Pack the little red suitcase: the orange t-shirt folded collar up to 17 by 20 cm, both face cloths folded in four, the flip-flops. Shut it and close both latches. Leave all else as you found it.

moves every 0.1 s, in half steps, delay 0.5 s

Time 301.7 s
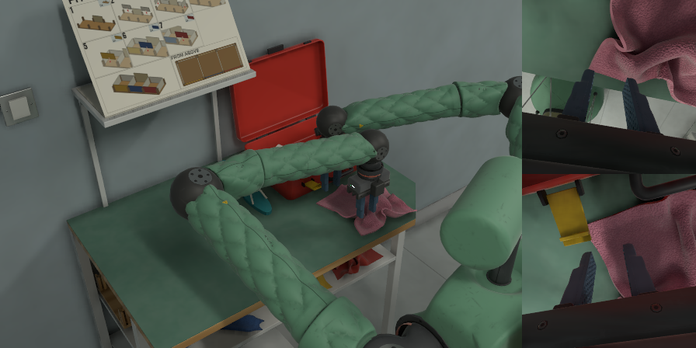C535 R545775622501600500583499556032e670707622 L567776592500600500583500555033e463703523

R498496496 L495498496
L495498496
hold
hold
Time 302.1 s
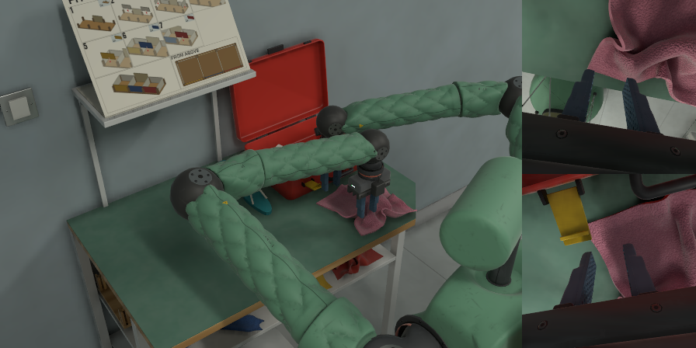C535 R545775622501600500583499556032e670707622 L567776592500600500583500555033e463703523

R497508497500496500500 L502508494500504500497
R495518496500492500500 L503518490500510500500
R494532495500486500500 L504532485500518500500
R494540495500484500497e484522507 L504542485500522500500
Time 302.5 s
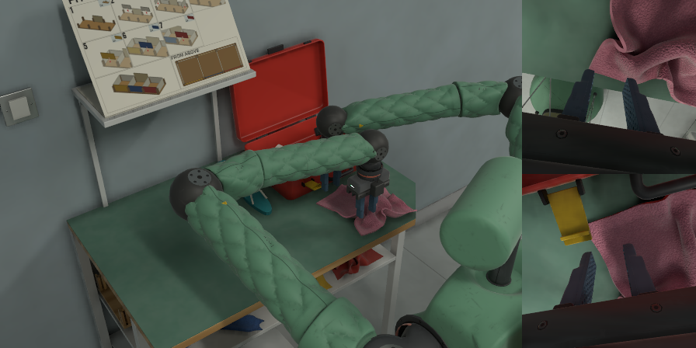C535 R545775622501600500583499556032e670707622 L566776591500600500583500555033e462704522

R494546495500486500500 L505546488500520500500
R498544496502488501500 L504542493500516500500
R500538497 L501534496500510500500
R500526497 L500524497
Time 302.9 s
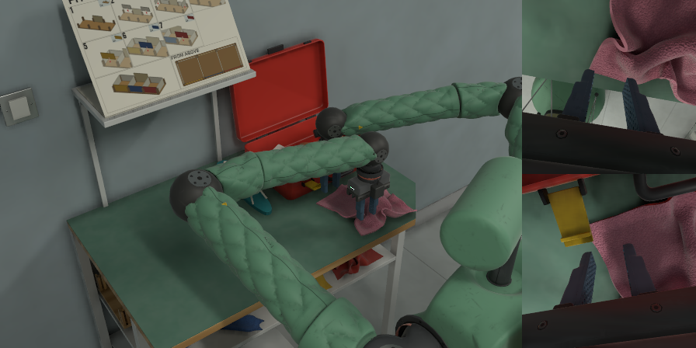C535 R544777622501600500581499558032e669708623 L567778591500600500585500553030e462705522

R500512497500500500500 L500512497
R500504497
hold
hold
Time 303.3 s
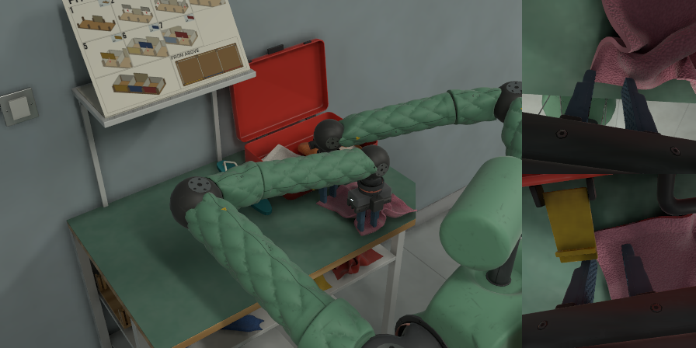C535 R543787621501600500575499566029e668712624 L568787589500600500592500540030e462711524

R500504497500500500494 L500506497498500499492
hold
hold
hold
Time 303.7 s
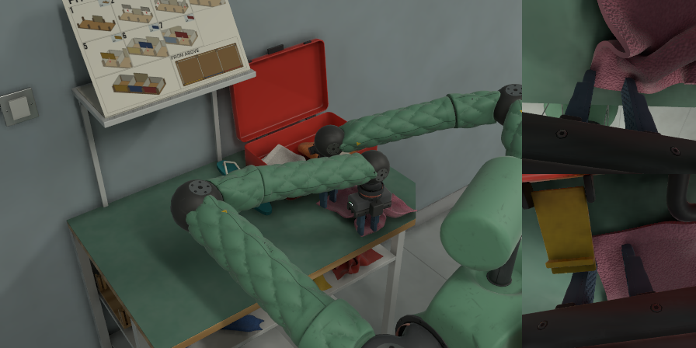C535 R544790621500600500574500567029e668713624 L568790589500600500592500539030e462713524

R500504497498500499493 L498506496500500500494
hold
hold
hold
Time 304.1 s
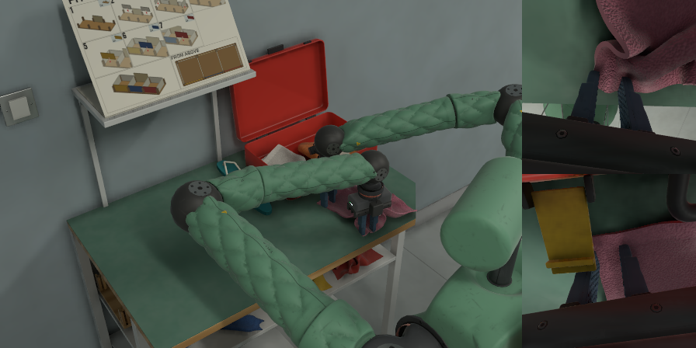C535 R544790621500600500574500567024e668713624 L568790589500600500592500538023e462713524

R500504497500500500494 L500506497499498502494
hold
hold
hold
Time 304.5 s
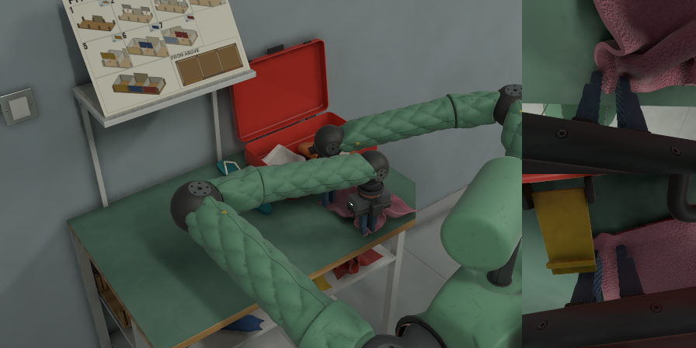C535 R544790621501600500574500567018e668713624 L568790589501600500592499538017e461713524

R500504497500500500495 L498506496500500500496
hold
hold
hold
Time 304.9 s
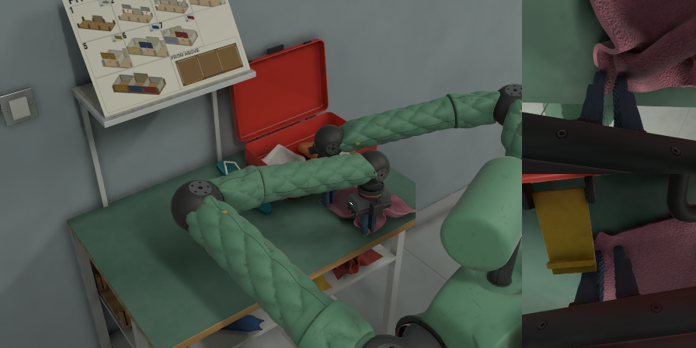C535 R544790621501600500574500567012e668713624 L568790589500600500592500539011e462713524

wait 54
R500490497500504500500 L498492496499498502500
R500472497500506500500 L498476493499494502500e501488498
R500450497500508500500 L499454489500490500500e496478492
R498430496500510500495 L499432486500488500500e496470489
R495422496500510500500 L499424483500488500500e498466487
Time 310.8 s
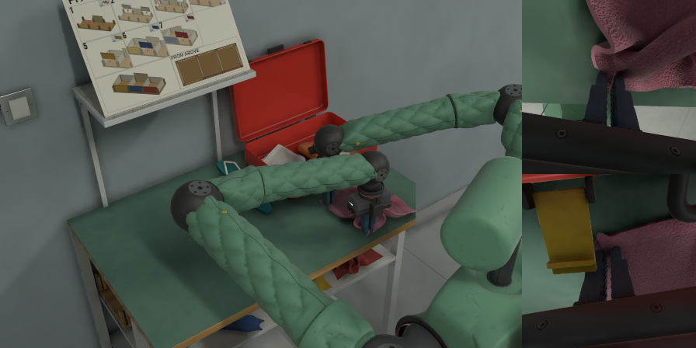C535 R544790621500600500574500567006e668713624 L568790589500600501592500539006e462713524

R493426499500508500500 L499428483500490500500e498468487
R488428505500506500500 L499428483500490500500e496470486
R485428508500504500500 L498426480500492500500e494472485
R481428507500504500500 L497426479500492500500e496470483
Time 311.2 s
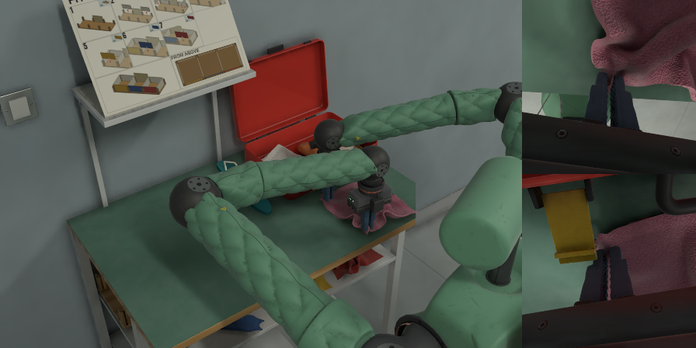C535 R543781621500600500578500563005e668710623 L567782588500600500590500544006e461707522

R479430506500506500500 L495428478500492500495e496472483
R478430505500506500500 L494430479500492500500e494472482
R477432502501504498500 L490432481500494500500e493476481
R474436496 L484434481500496500500e490478478
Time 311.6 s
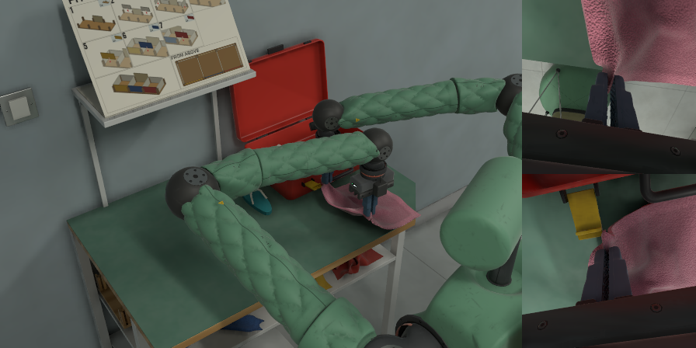C535 R541767623500600500581500559003e667703622 L567767584500600500586500550005e461699519

R472438492500502500500 L479438482e487482476
R468438486 L473438480498498499500
R465440483 L467440477
R457440479e450472491 L461440475
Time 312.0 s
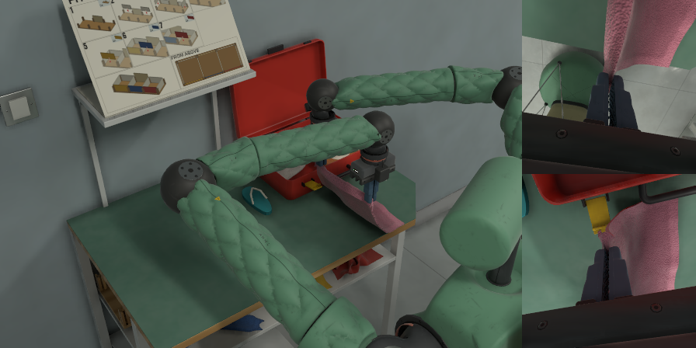C535 R537753624501600499583500556003e663697621 L566753580500600500584500555004e459691514

R456444478 L458444475
R461454478 L463456479
R472468484 L472470484
R485482493 L487482491
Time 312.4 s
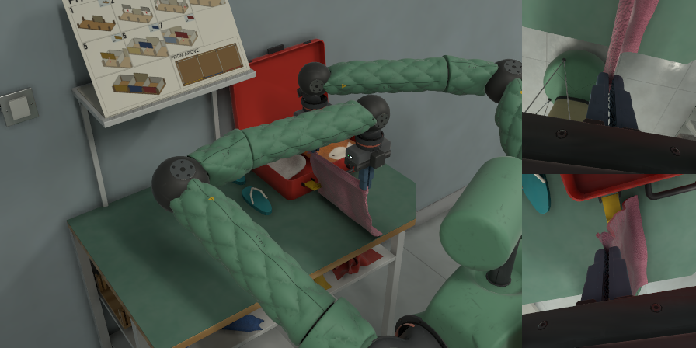C535 R532742622501600499583500556003e658693619 L561742578500600500583500556004e457687509

L497492495
hold
hold
hold
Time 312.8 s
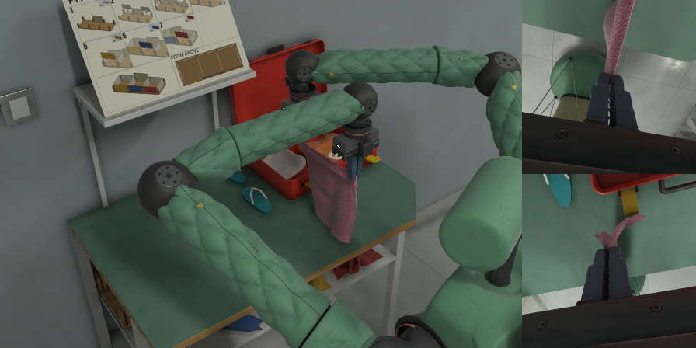C535 R523731617501600499583500556003e649685617 L552731573500600500583500556004e451683500

hold
hold
R498500499
hold
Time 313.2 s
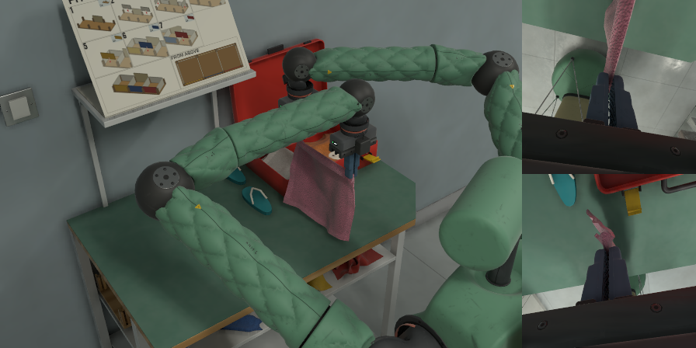C535 R523730617501600499583500556003e648685617 L552730573500600500583500556004e451683499

hold
hold
hold
hold
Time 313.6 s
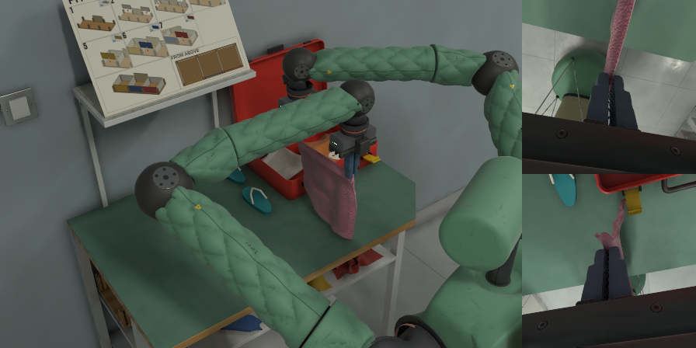C535 R523730617501600499583500556003e648685617 L552730573500600500583500556004e451683499

hold
hold
hold
hold
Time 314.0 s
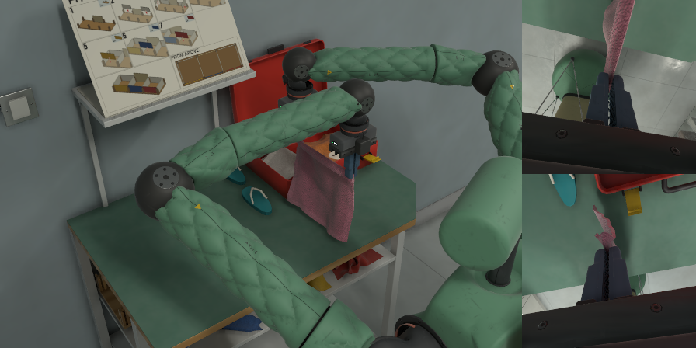C535 R523730617501600499583500556003e648685617 L552730573500600500583500556004e451683499

hold
hold
hold
hold
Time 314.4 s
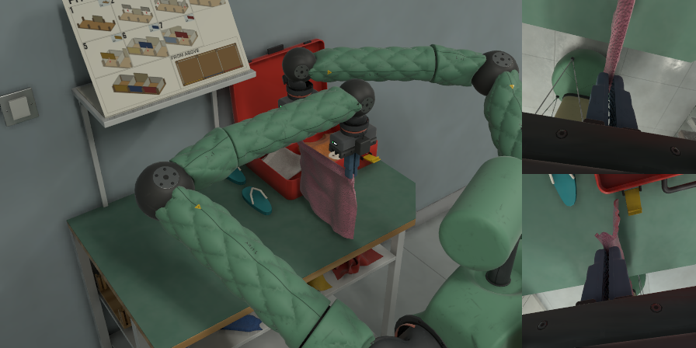C535 R523730617501600499583500556003e648685617 L552730573500600500583500556004e451683499

hold
hold
hold
hold
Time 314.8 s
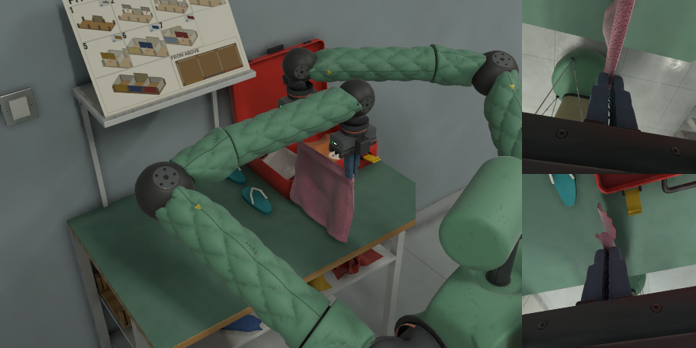C535 R523730617501600499583500556003e648685617 L552730573500600500583500556004e451683499

hold
hold
hold
hold
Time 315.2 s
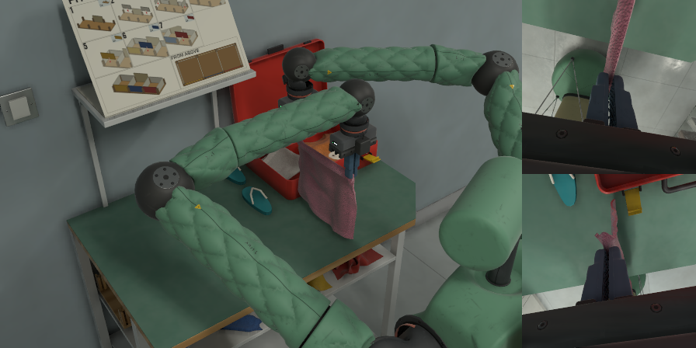C535 R523730617501600499583500556003e648685617 L552730573500600500583500556004e451683499

hold
hold
hold
hold
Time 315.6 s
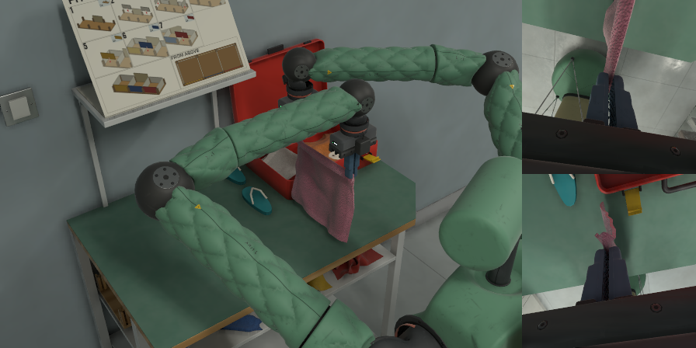C535 R523730617501600499583500556003e648685617 L552730573500600500583500556004e451683499

hold
hold
hold
hold
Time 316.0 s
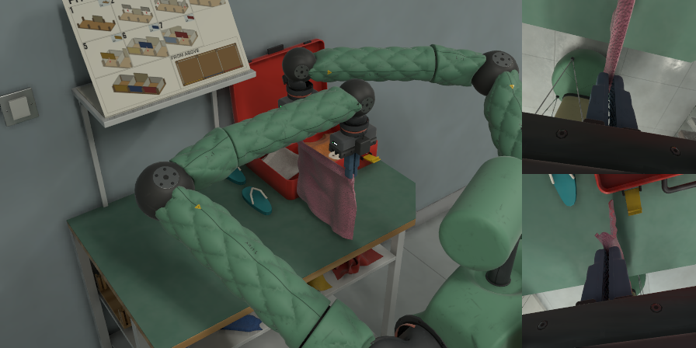C535 R523730617501600499583500556003e648685617 L552730573500600500583500556004e451683499

R483498489 L486500488
R466498479 L468498478
R442498466 L444498463e461516454
R430496459 L431498455
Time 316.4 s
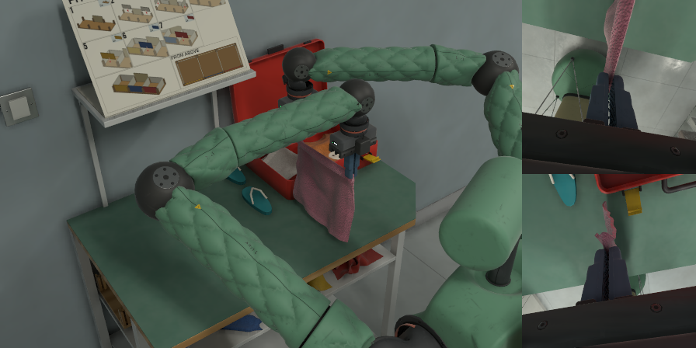C535 R523730617501600499583500556003e648685617 L552730573500600500583500556004e451683499

R422496452 L424496451
R421496454 L424498451
R423500455e415498483 L425498452
R425500455 L427500454
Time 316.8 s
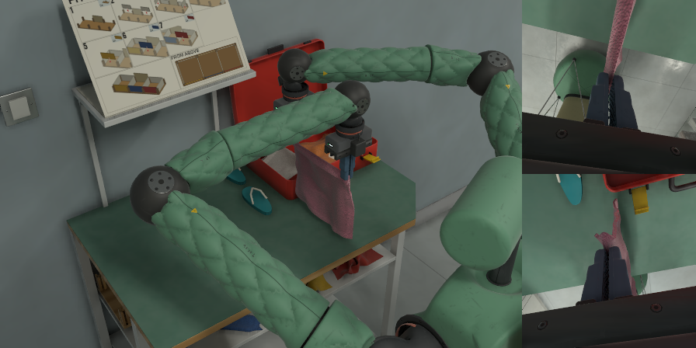C535 R517730614501600499583500556003e642684616 L546730570500600500583500556004e447684493

R428498455 L429498453e459526428
R425498455 L428498452e461526425
R425498455 L428498452e464528425
R427500454 L428500452e467532425
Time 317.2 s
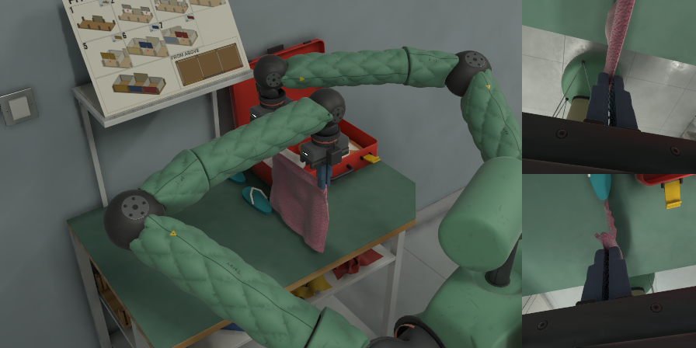C535 R502730606501600499583500556003e630683614 L532730562500600500583500556004e439687482

R428500455 L429500450
R428502455 L429500450
R428502455 L431502452
R429504453 L431504452
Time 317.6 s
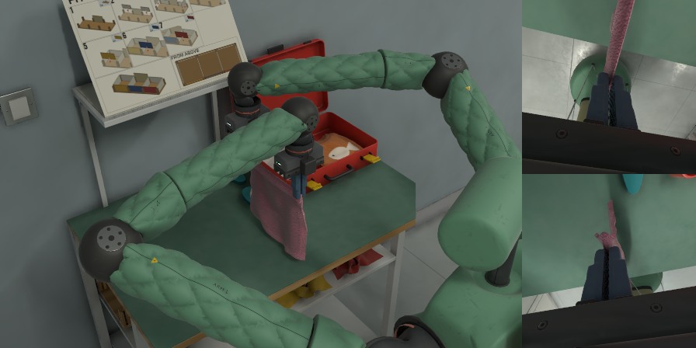C535 R485730595501600499583500556003e611681608 L515730551500600500583499556004e428692462

R431504455 L431504452e481532421
R433504456 L434504452
R443502462 L444504458
R460502474 L461504469
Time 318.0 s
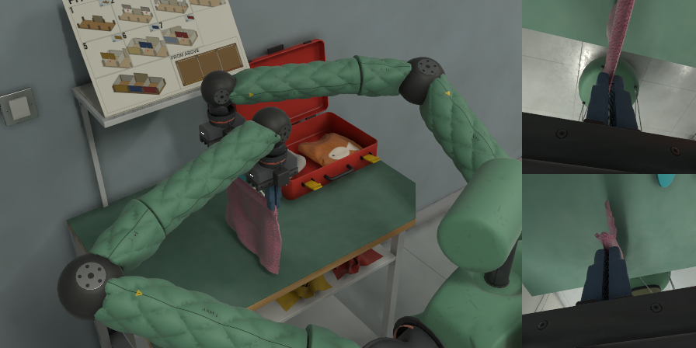C535 R472730587501600499583500556003e599681603 L501730543500600500583500556004e424696449

R481500489 L482500484
R497498497
hold
hold
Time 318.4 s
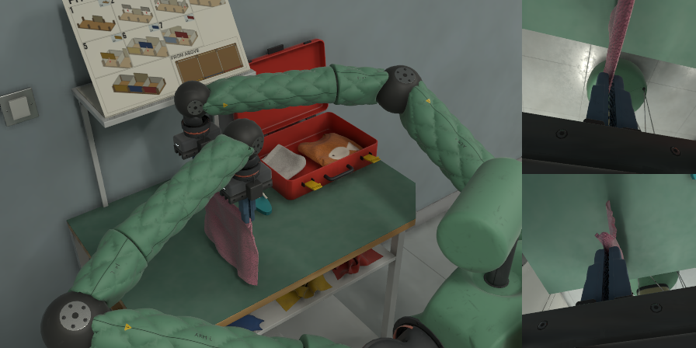C535 R456731576501600499583499556003e581683593 L485731532500600500583499556004e420703429

hold
hold
hold
hold
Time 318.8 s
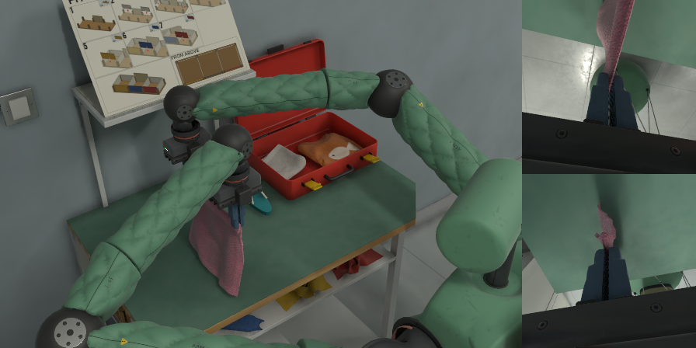C535 R453732574501600499583500556003e579683592 L482731530500600500583500556004e419704426

hold
hold
R502510501 L501512498
R500524500 L500526497
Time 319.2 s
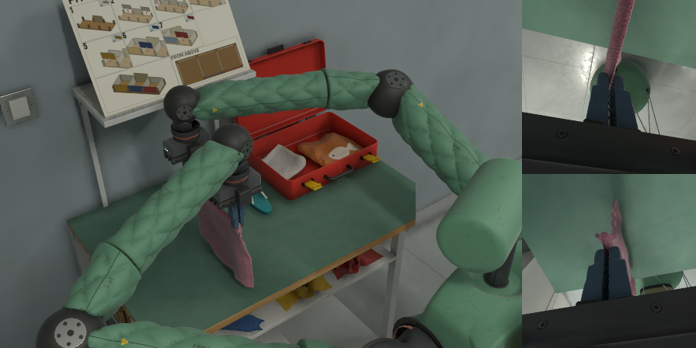C535 R453732574501600499583500556003e578683592 L482731530500600500583500556004e419705426

R500536500 L503538497
R505542504 L507544501
R520540514 L521540510
R535534524 L534534518e500504531
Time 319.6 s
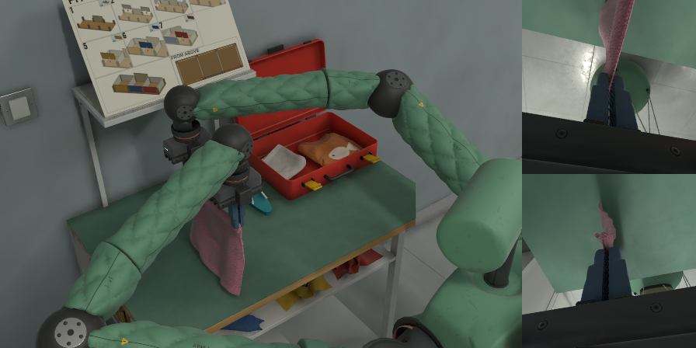C535 R453732574501600499583500556003e578683592 L482732530500600500583500556004e419705426

R547528532 L548530527
R552528534 L552528531
R551530533 L551530530
R545530530 L546532526
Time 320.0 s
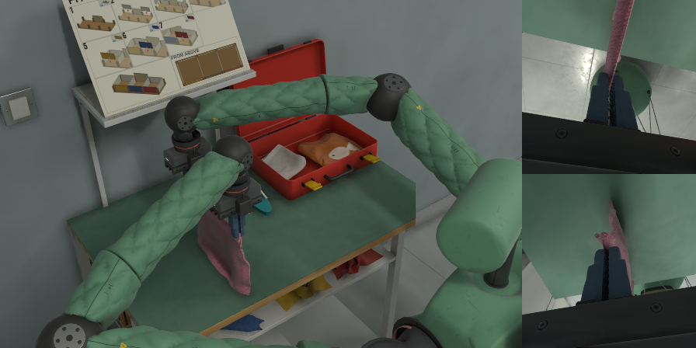C535 R453740574501600499583500556003e578686593 L482740530500600500583500556004e419708426

R544532529e527518523 L545534525
R543532526 L545532525
R545532528 L545532525
R542534528 L543536523
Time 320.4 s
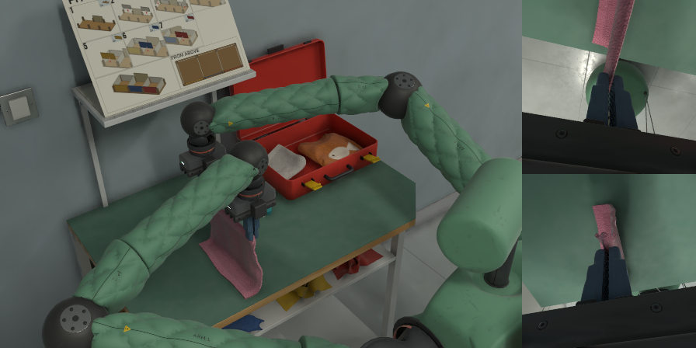C535 R462747581501600499583500556003e588689601 L492747537500600500583500556004e419707436

R538536527 L539538522e507514548
R535538524 L537540521e507512545
R534542521 L534542518
R531542519 L531544516
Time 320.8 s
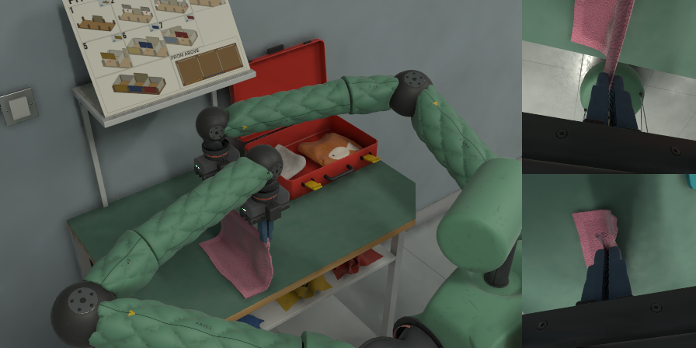C535 R471754586501600499583500556003e596691606 L500754542500600500583500556004e420708447

R525538516 L527540512
R518528513 L519528508
L513514503
R506504502
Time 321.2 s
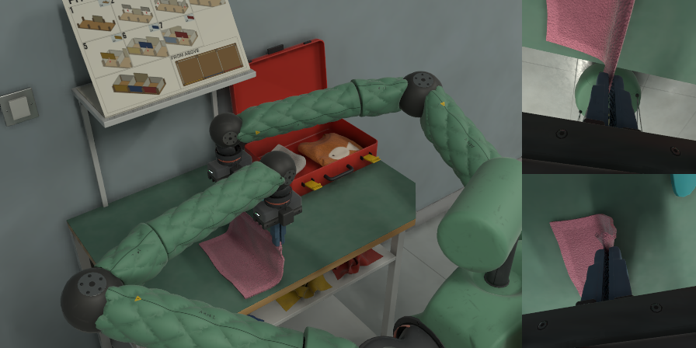C535 R477762591501600499583500556003e602695610 L507762547500600500583500556004e422709455

R504498501
hold
L504500498
hold
